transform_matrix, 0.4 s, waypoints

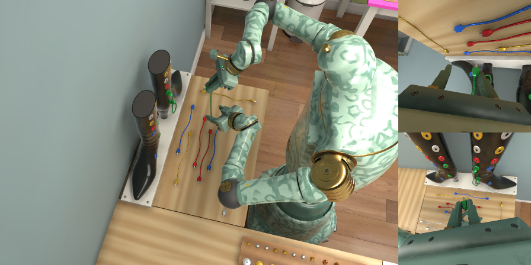R 476 -69 319, 54 19 -82, 34 -94 0, 14. L 450 -98 109, 67 -47 -58, 58 82 0, 59. Base. Camera 348 730 1459, 9 -47 -88, -97 -22 2
right matrix: 0.772 0.337 0.539 0.476 0.275 -0.942 0.194 -0.069 0.573 -0.002 -0.820 0.319; gripper: 0.014
left matrix: -0.470 0.577 0.668 0.450 0.334 0.817 -0.470 -0.098 -0.817 0.002 -0.577 0.109; gripper: 0.059
base: 0.000 0.000 0.000

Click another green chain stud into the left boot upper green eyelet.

right matrix: 0.772 0.337 0.538 0.475 0.276 -0.941 0.194 -0.070 0.572 -0.002 -0.820 0.320; gripper: 0.000
left matrix: -0.470 0.577 0.668 0.450 0.333 0.817 -0.470 -0.099 -0.817 0.001 -0.577 0.109
